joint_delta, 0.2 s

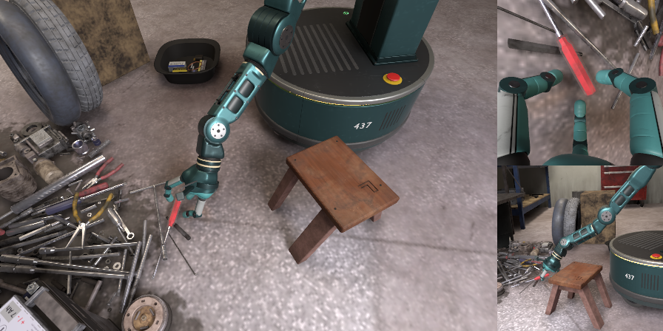R joints -43 34 29 36 -28 73, 517 366 34, 59 2 -80, 29 -94 20, 52, tips 0 -35 152, 29 17 152, -29 17 151. Torso joints 14. Camera 353 798 719, -4 -62 -79, -99 11 -4

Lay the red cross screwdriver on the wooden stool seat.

R504527434553529439497t500501500i499500501m500500501
